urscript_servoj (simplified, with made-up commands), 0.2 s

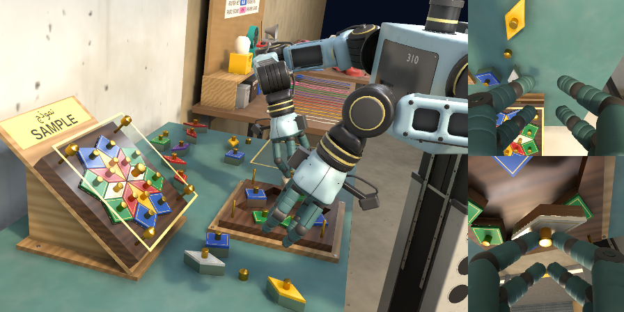R joints 65 48 -78 126 -87 80 33, 296 -62 113, -28 31 -91, -74 -67 0, 10, tips 18 -13 131, 19 13 130, -19 9 129, -19 -8 129. L joints 109 82 -112 121 -93 62 100, 474 292 174, 36 -21 -91, 50 87 0, 21, tips 19 19 131, 19 -19 131, -19 -19 131, -19 19 131. Torso joints 715. Base. Camera 741 875 522, -27 -89 -36, -96 25 10
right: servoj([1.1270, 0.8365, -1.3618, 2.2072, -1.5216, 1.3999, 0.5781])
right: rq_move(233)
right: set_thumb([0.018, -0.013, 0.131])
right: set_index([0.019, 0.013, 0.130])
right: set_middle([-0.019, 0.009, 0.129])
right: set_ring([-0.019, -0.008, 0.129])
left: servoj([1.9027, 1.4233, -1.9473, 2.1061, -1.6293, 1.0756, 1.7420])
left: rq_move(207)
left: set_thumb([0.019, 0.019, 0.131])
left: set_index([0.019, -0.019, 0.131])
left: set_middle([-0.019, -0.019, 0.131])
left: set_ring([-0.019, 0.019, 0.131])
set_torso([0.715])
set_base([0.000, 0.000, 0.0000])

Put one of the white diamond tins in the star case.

right: servoj([1.0879, 0.8292, -1.3934, 2.1864, -1.5756, 1.3628, 0.5571])
right: rq_move(255)
right: set_thumb([0.018, -0.010, 0.130])
right: set_index([0.019, 0.009, 0.129])
left: servoj([1.9023, 1.4242, -1.9475, 2.1058, -1.6286, 1.0744, 1.7405])
left: rq_move(206)
set_base([0.000, 0.000, 0.0002])
